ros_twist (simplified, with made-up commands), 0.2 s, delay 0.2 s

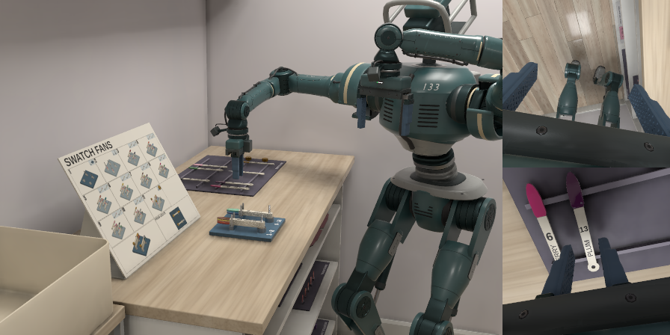R 353 -474 849, 0 0 -100, -89 -46 0, 30. L 459 122 1106, 0 0 -100, 0 -100 0, 110. Base. Camera 1706 893 1399, -69 -67 -26, -70 72 0

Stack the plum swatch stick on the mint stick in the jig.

right_twist: {linear: {x: -0.004, y: -0.003, z: -0.049}, angular: {x: 0.00, y: 0.00, z: 0.00}}
right_gripper: {position: 0.024}
left_twist: {linear: {x: 0.000, y: 0.000, z: 0.000}, angular: {x: 0.00, y: 0.00, z: 0.00}}
left_gripper: {position: 0.110}
cmd_vel: {linear: {x: 0.000, y: 0.000}, angular: {z: 0.00}}
